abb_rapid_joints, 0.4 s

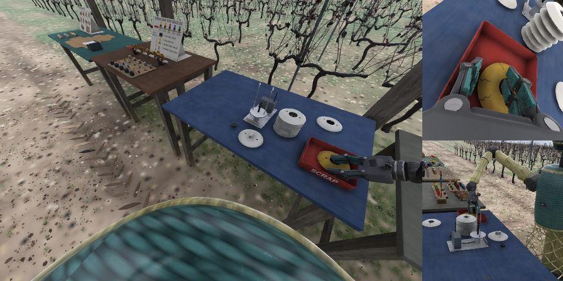R joints 158 62 -2 123 -19 -27 80, 604 -330 41, 27 67 -69, 96 -15 23, 52. Torso joints 513. Base. Camera 121 30 558, 60 26 -76, 40 -92 0
MoveAbsJ [157.8,62.1,-1.6,123.0,-19.5,-26.8,79.8], vmax, fine, tool0;
g_MoveTo 51.8;
Set_torso [513.1];
Set_base [0.0,0.0,0.0];

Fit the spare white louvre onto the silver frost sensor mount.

MoveAbsJ [160.7,61.6,-2.3,123.4,-19.8,-28.1,82.1], vmax, fine, tool0;
